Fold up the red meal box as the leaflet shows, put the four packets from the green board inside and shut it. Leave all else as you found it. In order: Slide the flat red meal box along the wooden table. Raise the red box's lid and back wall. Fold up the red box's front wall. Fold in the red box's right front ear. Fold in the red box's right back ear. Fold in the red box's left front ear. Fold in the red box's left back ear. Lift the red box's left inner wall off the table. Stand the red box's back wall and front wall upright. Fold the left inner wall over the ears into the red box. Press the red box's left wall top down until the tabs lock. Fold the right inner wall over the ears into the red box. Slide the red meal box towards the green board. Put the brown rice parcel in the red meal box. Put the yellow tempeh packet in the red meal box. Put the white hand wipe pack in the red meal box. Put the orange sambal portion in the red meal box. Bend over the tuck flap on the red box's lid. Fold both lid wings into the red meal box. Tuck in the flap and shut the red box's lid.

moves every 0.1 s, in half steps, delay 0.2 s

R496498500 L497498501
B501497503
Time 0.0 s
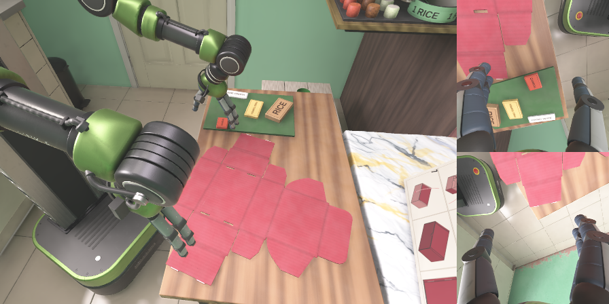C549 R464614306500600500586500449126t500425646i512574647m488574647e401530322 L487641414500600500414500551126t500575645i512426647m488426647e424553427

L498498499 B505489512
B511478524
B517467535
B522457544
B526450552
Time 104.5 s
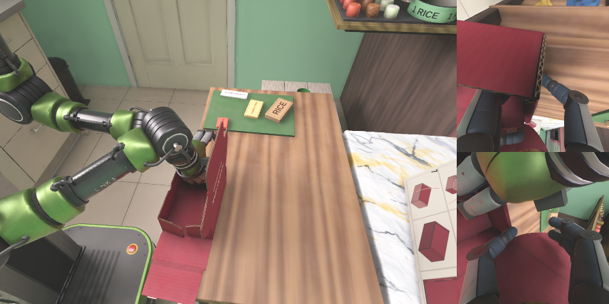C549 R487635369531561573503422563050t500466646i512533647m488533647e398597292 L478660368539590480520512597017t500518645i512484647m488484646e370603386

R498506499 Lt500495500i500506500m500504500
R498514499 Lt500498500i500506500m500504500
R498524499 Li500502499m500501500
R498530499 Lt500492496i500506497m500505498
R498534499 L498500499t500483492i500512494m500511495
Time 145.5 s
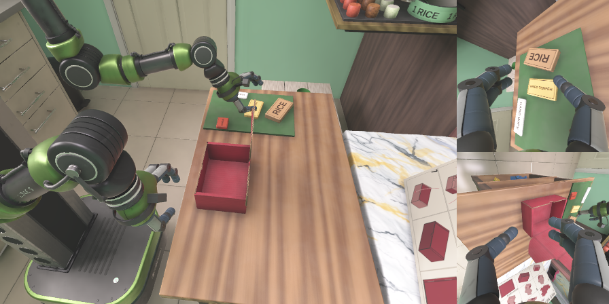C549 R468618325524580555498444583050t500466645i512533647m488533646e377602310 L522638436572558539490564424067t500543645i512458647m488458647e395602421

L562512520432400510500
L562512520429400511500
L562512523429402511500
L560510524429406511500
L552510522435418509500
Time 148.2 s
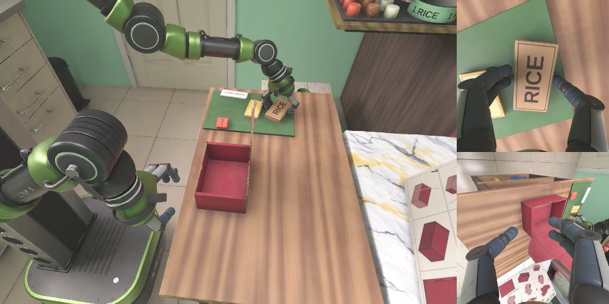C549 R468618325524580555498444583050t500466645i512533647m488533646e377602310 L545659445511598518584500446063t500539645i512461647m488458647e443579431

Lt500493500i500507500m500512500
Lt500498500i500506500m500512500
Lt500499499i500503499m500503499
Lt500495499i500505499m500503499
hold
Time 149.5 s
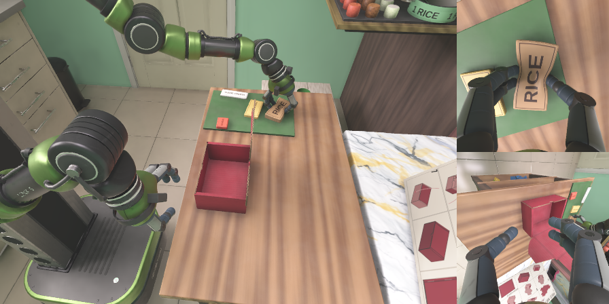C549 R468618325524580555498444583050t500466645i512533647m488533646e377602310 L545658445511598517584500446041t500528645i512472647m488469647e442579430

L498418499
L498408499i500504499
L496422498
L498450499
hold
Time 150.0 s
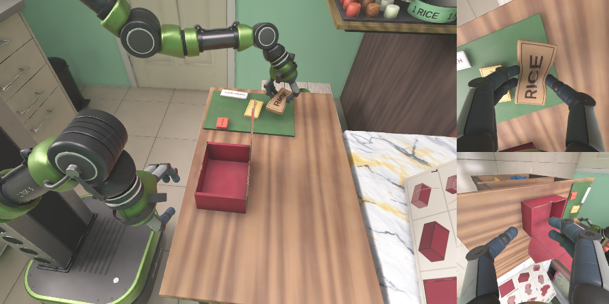C549 R468618325524580555498444583050t500466645i512533647m488533646e377602310 L545644444511598517584500446039t500527645i512473647m488469647e439582430

L498492499
hold
hold
L483480476500510500500
L463466450502522501500
L422462424502542501500
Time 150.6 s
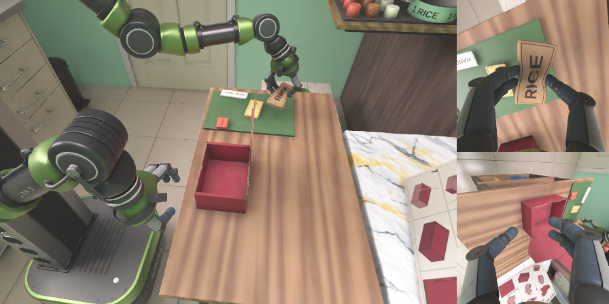C549 R468618325524580555498444583050t500466645i512533647m488533646e377602310 L545640444511598517584500446039t500527645i512473647m488469647e439582430

L386470412502558501500
L359480412502570501500
L348484411500574500500
L346486410500578500500
L351486405501580498500
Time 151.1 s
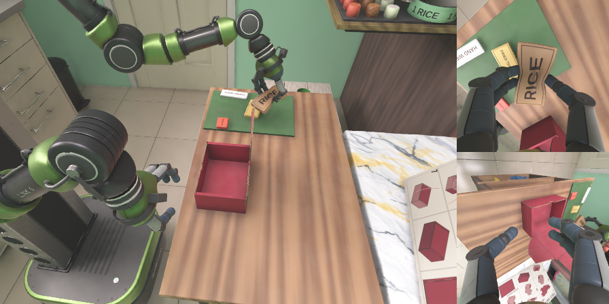C549 R468618325524580555498444583050t500466645i512533647m488533646e377602310 L530634431516598515565501424039t500527645i512473647m488469647e424592425

L371488387499580497500
L400490366500580496500
L434494347497572496500
L461496334497560496500
L477502326496538498500
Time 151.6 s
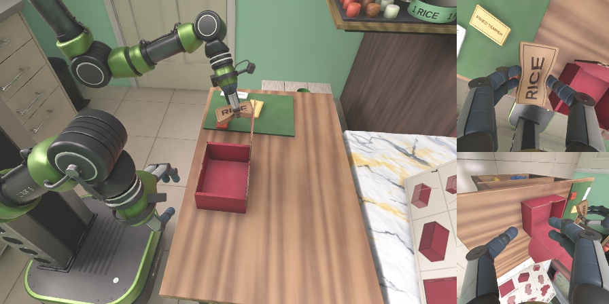C549 R468618325524580555498444583050t500466645i512533647m488533646e377602310 L502632409524597505515501401039t500527645i512473647m488469647e403600421

L486506326498520499500
L490518349
L495530378
L498542425
L499552463
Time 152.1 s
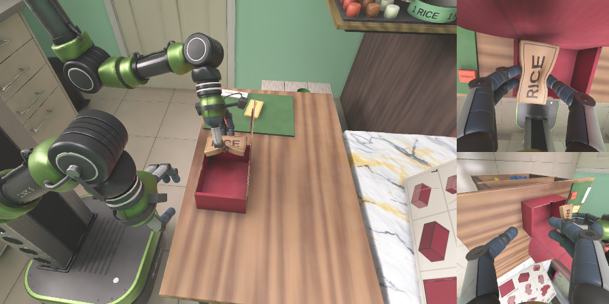C549 R468618325524580555498444583050t500466645i512533647m488533646e377602310 L497633375525597497487501401039t500527645i512473647m488469647e403600414

L499566488
L498580499
L497588501
L497588501
L499576502
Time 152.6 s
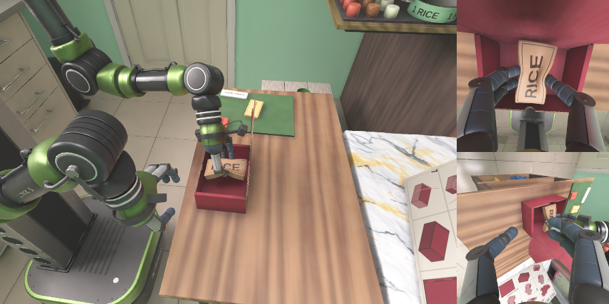C549 R468618325524580555498444583050t500466645i512533647m488533646e377602310 L497645365525597497487500401038t500527645i512473647m488469647e403600412

L499558502
L499534502
hold
hold
hold
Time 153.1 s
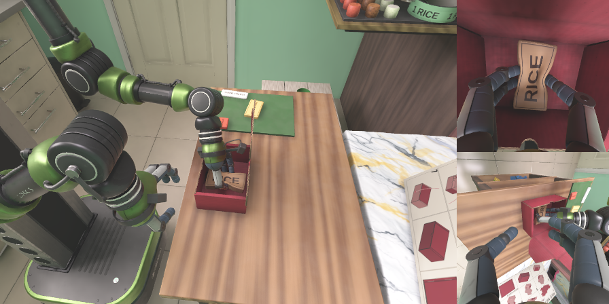C549 R468618325524580555498444583050t500466645i512533647m488533646e377602310 L497659365525597497487500401038t500527645i512473647m488469646e403600412

hold
L497502501t500499500i500502500
Lt500505500i500495500m500496500
Lt500513500i500488500m500491500
L497500501t500514500i500487499m500489500
Lt500512500i500489499m500488500
Lt500506500i500494500m500489501
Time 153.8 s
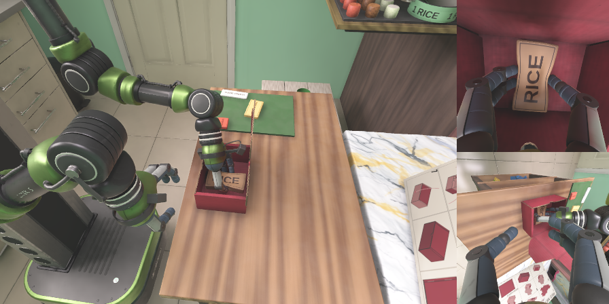C549 R468618325524580555498444583050t500466645i512533647m488533646e377602310 L496660365525597497487500401051t500535645i512466647m488467646e403600412

Lt500502500m500491501
hold
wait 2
L499490502
L497472501m500497500
L497448501m500501500
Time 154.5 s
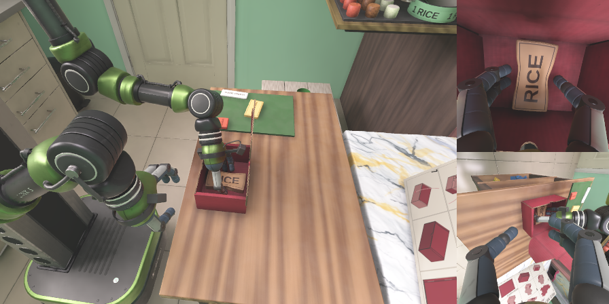C549 R468618324524580555498444583050t500466645i512533647m488533646e377602310 L496660365525597497487500401068t500543645i512458647m488456647e403600412

L496426500m500504500
L496410500
L493404501
L494404520
L494408551
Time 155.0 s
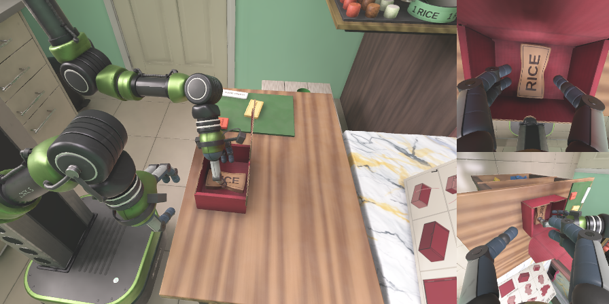C549 R468618325524580555498444583050t500466645i512533647m488533646e377602310 L496648365526597497487500401068t500543645i512458647m488457647e402600413

L498428591500496500500
L501460624501490503500
L506488642501472507500
L508502646501448512500
L515508642499428515500
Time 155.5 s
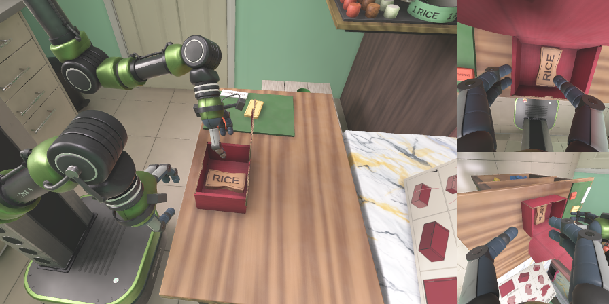C549 R468618325524580555498444583050t500466645i512533647m488533646e377602310 L496633380525597497490500400068t500543645i512458647m488458647e401600415

L522510637498418517500
L535514633496414516500
L549520628496414516500
L562524624493414514500
L570528621492414512500
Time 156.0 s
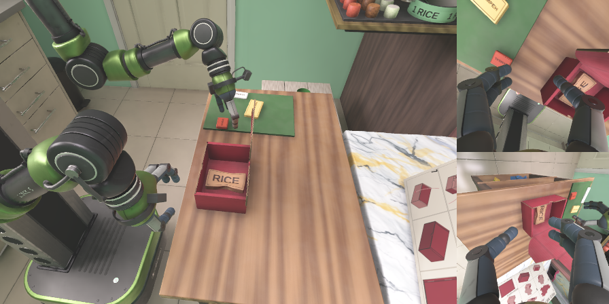C549 R468618325524580555498444583050t500466645i512533647m488533646e377602310 L500635410513599505541499409068t500543645i512458647m488458647e401601420

L575528622491412509500
L576528620492412507500
L572526613491424504500
L563524600494444504500
L545516575496466500500
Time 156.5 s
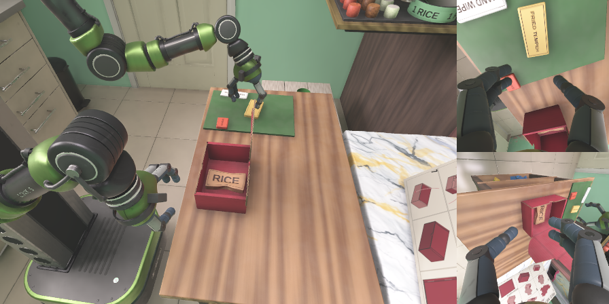C549 R468618325524580555498444583050t500466645i512533647m488533646e377602310 L515641435501600503587500450068t500543645i512458647m488458647e413597426

L526508542
hold
hold
hold
hold
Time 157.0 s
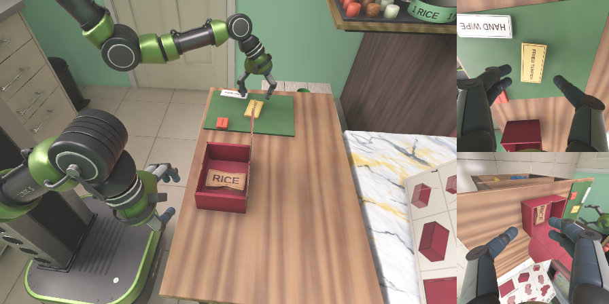C549 R468618325524580555498444583050t500466645i512533647m488533646e377602310 L522644447500600499595500469068t500543645i512458647m488458647e422593431

L498516499
L497532501t500496500i500503500m500503500
L497554501t500499500i500502500m500502500
L497566501t500496500i500503500m500503500
L497566501t500501500i500501500m500500499
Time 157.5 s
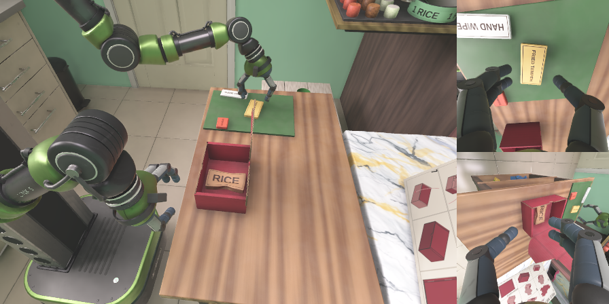C549 R468618325524580555498444583050t500466645i512533647m488533646e377602310 L523647447500600500595500469065t500541645i512459647m488459647e422593431

L498556499
L498534499i500499500m500499500
hold
hold
hold
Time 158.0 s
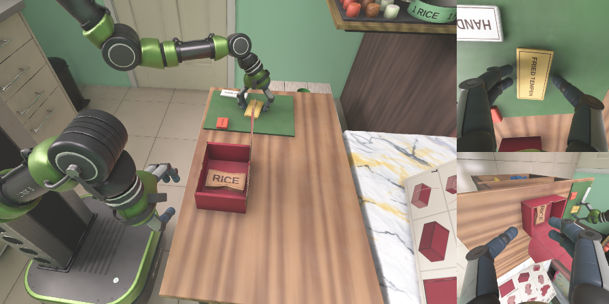C549 R468618325524580555498444583050t500466645i512533647m488533646e377602310 L523659447500600500595500469064t500541645i512460647m488460646e422592431

hold
Lt500492500i500508500m500508500
Lt500488500i500512500m500512500
Lt500488500i500512500m500512500
Lt500489500i500512500m500512500
Lt500496499i500503499m500503499
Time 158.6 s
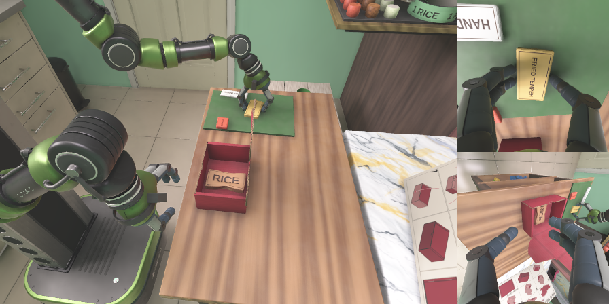C549 R468618325524580555498444583050t500466645i512533647m488533646e377602310 L522659447500600500595500469050t500534646i512467647m488467647e422592431

Lt500496499i500504499m500503499
L498500499t500496499i500504499m500504499
hold
hold
hold
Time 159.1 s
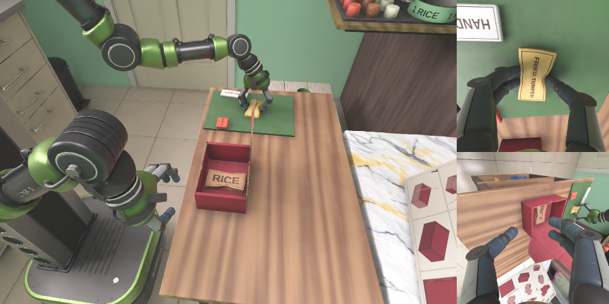C549 R468618325524580555498444583050t500466645i512533647m488533646e377602310 L522659447500600500595500469039t500528645i512472646m488472646e422592431

Lt500497500
hold
L498496499
L498490499i500503500
L498484499m500503500
L498474499t500497500
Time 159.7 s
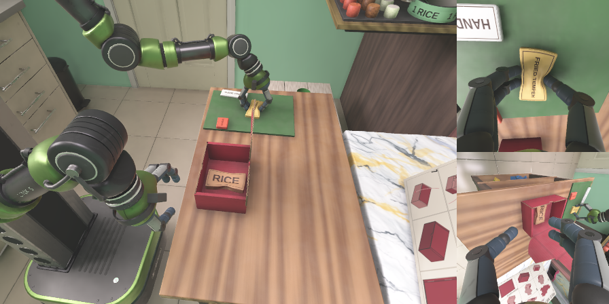C549 R468618325524580555498444583050t500466645i512533647m488533646e377602310 L522659447500600500595500469035t500526645i512473646m488474646e422592431

L498460499t500497499i500503499
L498438499t500497499
L498420499t500497499i500503499m500503499
L498410499
L498422499
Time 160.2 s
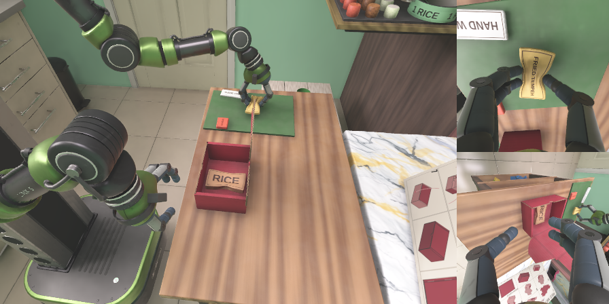C549 R468618325524580555498444583050t500466645i512533647m488533646e377602310 L522652447500600500595500469032t500525645i512475646m488475647e422593431

L497450501i500502500m500502500
hold
hold
L498498499
hold
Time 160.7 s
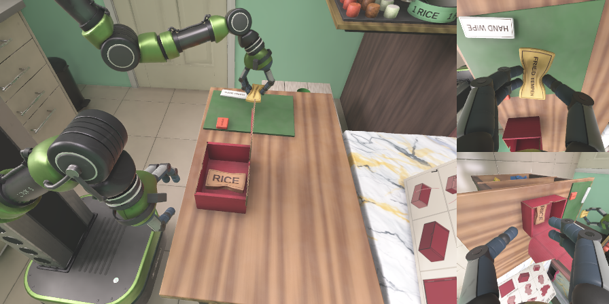C549 R468618325524580555498444583050t500466645i512533647m488533646e377602310 L522640447500600500595500469031t500524645i512476646m488476646e422593431

L496496494500502500500i500502500
L489480474503514499500
L478466446505528498500
L457462417508550497500t500497500
L435466399510570494500
L418476388511582492500m500502500
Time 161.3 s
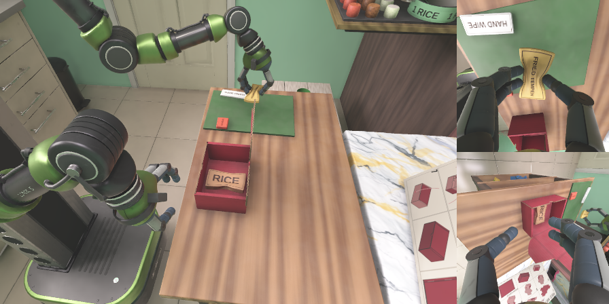C549 R468618325524580555498444583050t500466645i512533647m488533646e377602310 L521637442501600502592500460031t500524645i512477647m488476646e421593430

L413480386512588490500
L416484383510588489500
L423486379508590488500t500499500
L440490375505590487500
L458492368504590484500
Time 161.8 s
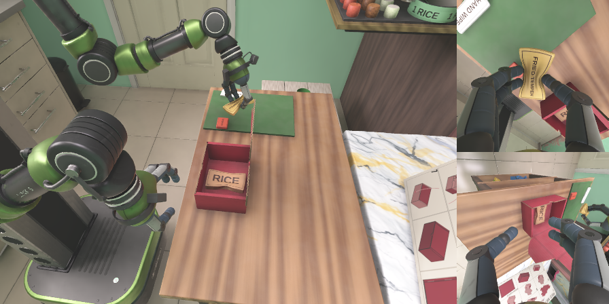C549 R468618325524580555498444583050t500466645i512533647m488533646e377602310 L505632419510599507554501416029t500523645i512477647m488476647e408599423

L473496360502588483500
L481498353500580482500
L486502342499556488500m500501500
L489506337498530495500t500499500
L493518351498512499500
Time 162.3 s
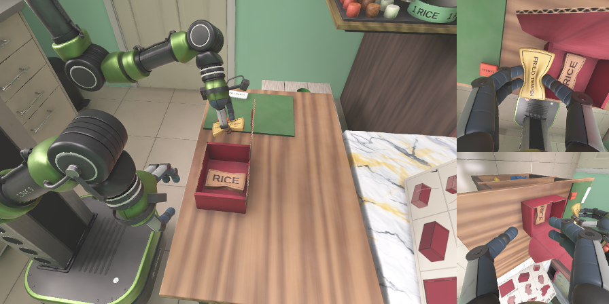C549 R468618325524580555498444583050t500466645i512533647m488533646e377602310 L498632391524597500496501400030t500524646i512477647m488477647e402600418

L497532379
L498554425
L499574463
L498586490
L498590499
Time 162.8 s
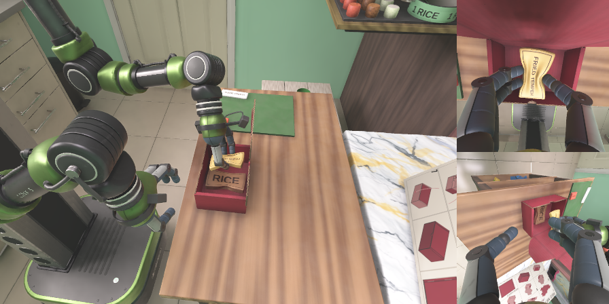C549 R468618324524580555498444583050t500466645i512533647m488533646e377602310 L497638365525597497487501401031t500524646i512477647m488476647e405599412

L499576502
L497560501
L497534501
L497516501
hold
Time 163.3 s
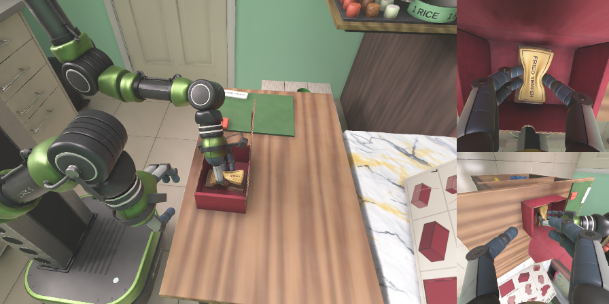C549 R468618325524580555498444583050t500466645i512533647m488533646e377602310 L497653364525597497487500401031t500524646i512477647m488476647e404600412

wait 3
Li500501500
Lt500502500i500497500m500498500
Lt500509500i500491500m500491500
Lt500513500i500487500m500487500
Lt500512499i500488500
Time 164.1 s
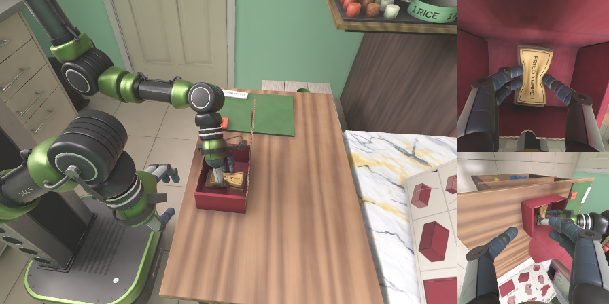C549 R468618325524580555498444583050t500466645i512533647m488533646e377602310 L497655364525597497487500401033t500526646i512476647m488475647e403600412

hold
hold
Lt500501500
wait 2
L497494501
L497468501
L495438502
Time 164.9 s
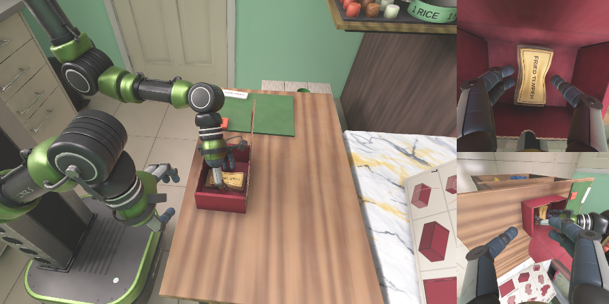C549 R468618325524580555498444583050t500466645i512533647m488533646e377602310 L497655364525597497487500401059t500539645i512463647m488463647e403600412

L495412502
L492404507
L491406540
L490416580
L494444625
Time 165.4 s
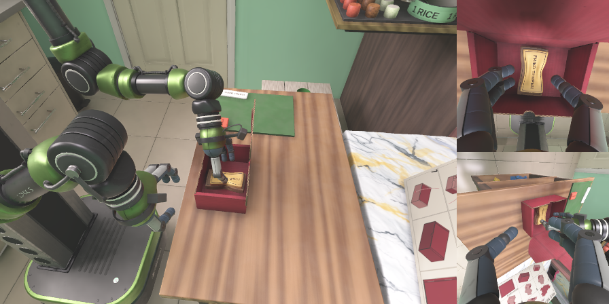C549 R468618325524580555498444583050t500466645i512533647m488533646e377602310 L496644365525597497487500401059t500539645i512463647m488463647e403600412

L498474654503500499500
L501498669512500499500
L503510674521500499500
L508516673525502499500
L513520673526502502500
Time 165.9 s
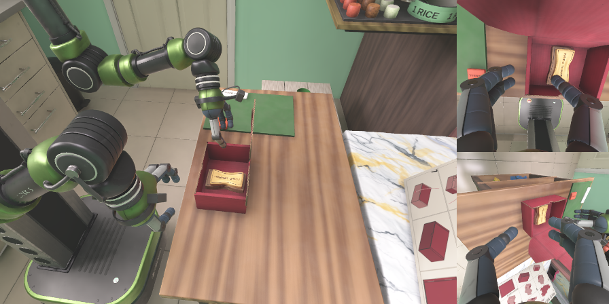C549 R468618325524580555498444583050t500466645i512533647m488533646e377602310 L496633389526597498487501401059t500539645i512463647m488463647e400601418

L517524673524504506500
L519528674520504508500
L522530673517504511500
L522532673514504512500
L522530673509504514500
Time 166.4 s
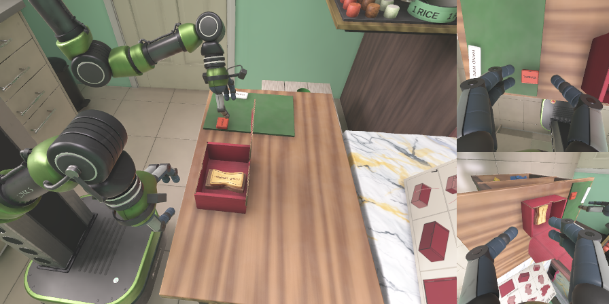C549 R468618325524580555498444583050t500466645i512533647m488533646e377602310 L498637425524596513485517403059t500539645i512463647m488463647e404600423

L521530670507504513500
L517526650503504511500
L513520624
L507512578501502503500
hold
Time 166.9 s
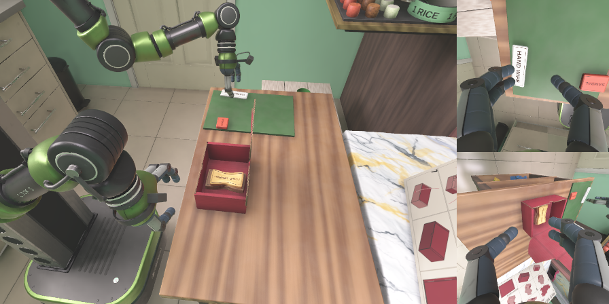C549 R468618325524580555498444583050t500466645i512533647m488533646e377602310 L503644461516597518480521404059t500539645i512463647m488463647e418594435

hold
hold
hold
hold
L498510499493500505500t500499500i500501500m500501500
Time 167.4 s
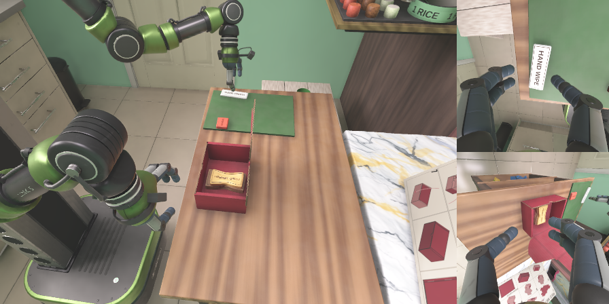C549 R468618325524580555498444583050t500466645i512533647m488533646e377602310 L504646471515597518479521404059t500539645i512463647m488463647e422591440

L500524500486502511500t500496500i500503500m500503500
L501542503478502516500t500497500m500504500
L501556503475504519500i500502500m500502500
L499558502479502514500t500497500i500503500m500503500
L497550501485502508500t500499500i500501500
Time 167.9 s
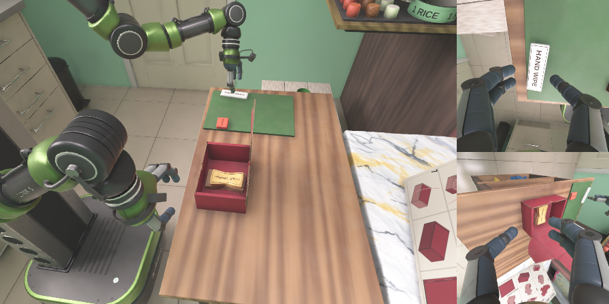C549 R468618325524580555498444583050t500466645i512533647m488533646e377602310 L504650470510599511477514404054t500536645i512464647m488465647e425589443

L496532500t500496499i500503499m500504499
L496514498t500499500i500501500m500500499
Li500501500
hold
R498500499
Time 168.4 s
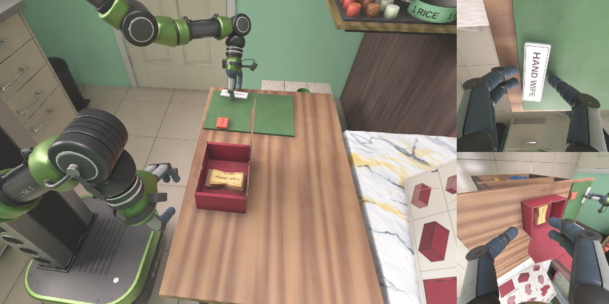C549 R468618325524580555498444583050t500466645i512533647m488533646e377602310 L504659471504600501476502403049t500534645i512467646m488468647e432583448

hold
Lt500492500i500508500m500508500
Lt500488500i500512500m500511500
Li500512500m500511500
Lt500490500i500510500m500511500
Lt500497499i500502499m500502500
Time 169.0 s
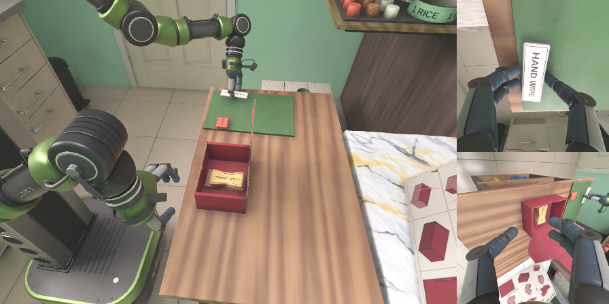C549 R468618325524580555498444583050t500466645i512533647m488533646e377602310 L504659470504600501476502403034t500526645i512475647m488474646e432583448

Lt500496499i500502499m500502500
Lt500496499i500503499m500502499
hold
hold
hold
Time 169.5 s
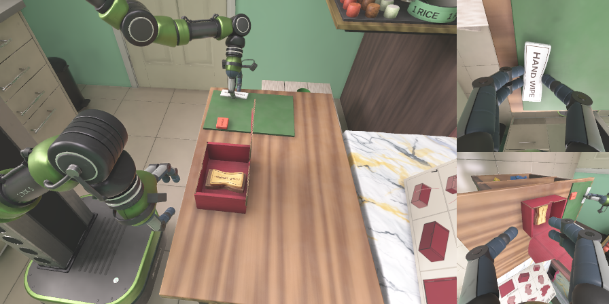C549 R468618325524580555498444583050t500466645i512533647m488533646e377602310 L504659470504600501476502403027t500523645i512478646m488478647e432583448

L498498499
L498492499
L498484499
L498474499
L498460495506500496500
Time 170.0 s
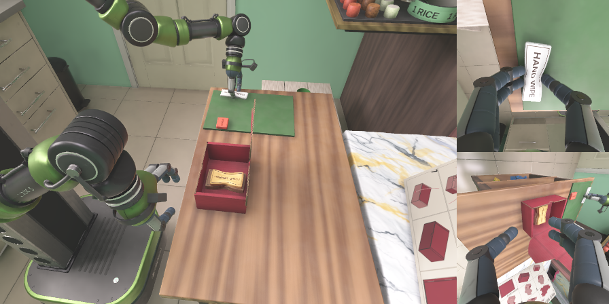C549 R468618325524580555498444583050t500466645i512533647m488533646e377602310 L504659471504600501476502403025t500522645i512480646m488479646e432583448

L496438487514500489500
L495422479524500483500
L491412473529500479500
L492422476526500480500
L494450486t500498500
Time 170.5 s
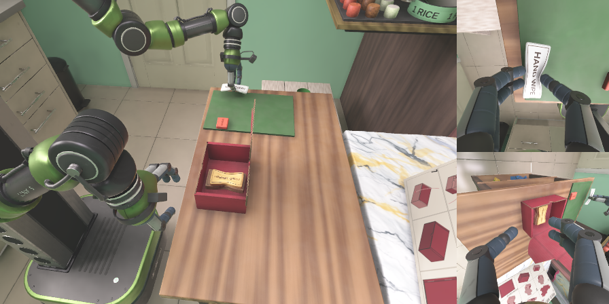C549 R468618325524580555498444583050t500466645i512533647m488533646e377602310 L504648469510599510476512404023t500520645i512480646m488480646e426588443

hold
L498494499
Li500502500m500502500
Lt500498499
L496496494
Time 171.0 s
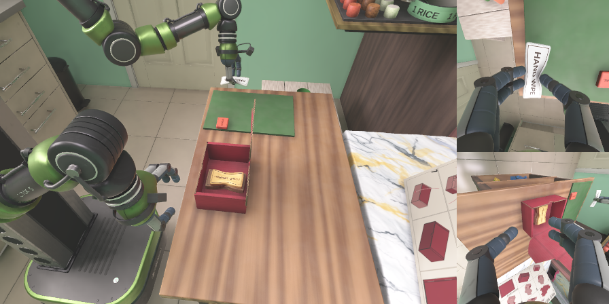C549 R468618325524580555498444583050t500466645i512533647m488533646e377602310 L504640467517597519477522405022t500519645i512480646m488480646e420593438

L495492466
L491488430
L486482387500500496500
L482476356499498493500i500501500m500501500
L480472337497496489500
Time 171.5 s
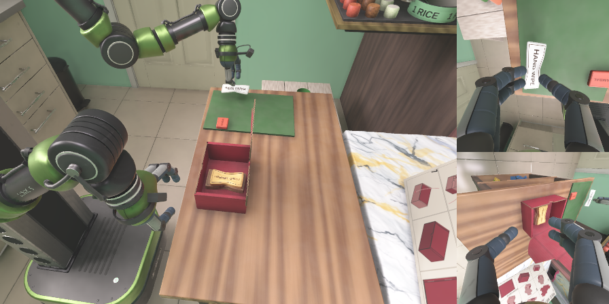C549 R468618325524580555498444583050t500466645i512533647m488533646e377602310 L503639460517597519477522405019t500518644i512482646m488481646e418593436

L478472332493494487500t500501501m500499500
L477472331488492487500t500499500i500501500m500501500
L478474332485492490500
L484478330480494492500i500502500
L487484329476496494500t500501500i500501500m500499500
